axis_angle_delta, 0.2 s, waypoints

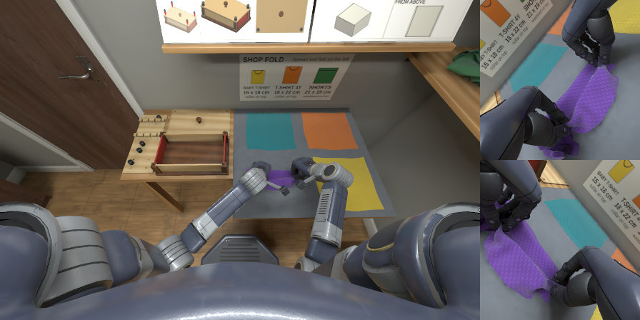R 422 -245 26, 0 0 -100, 92 38 0, 0, tips 16 38 125, 22 51 126, 8 52 127, -13 47 121, -27 49 109. L 403 -98 26, 0 0 -100, -92 39 0, 0, tips 16 -38 125, 21 -53 126, 9 -52 126, -13 -47 121, -28 -48 109. Base. Head 0 60. Camera 99 -1 724, 50 0 -87, 0 -100 0

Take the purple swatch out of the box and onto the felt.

right position: 0.2 0.1 -0.8; rotation: 0.09 -0.98 -0.19 1.0; thumb: 0.4 3.9 -2.1; index: -0.3 -2.3 -1.2; middle: -0.3 -1.4 -0.8; ring: 0.0 0.0 0.0; little: 0.0 0.0 0.0
left position: 0.3 0.0 -0.8; rotation: -0.38 -0.92 0.13 0.2; gripper: 0.1; thumb: 0.4 -3.9 -2.1; index: -0.2 2.3 -1.1; middle: -0.3 1.2 -0.6; ring: 0.0 -0.1 0.1
base: 0.0 0.0 0.0
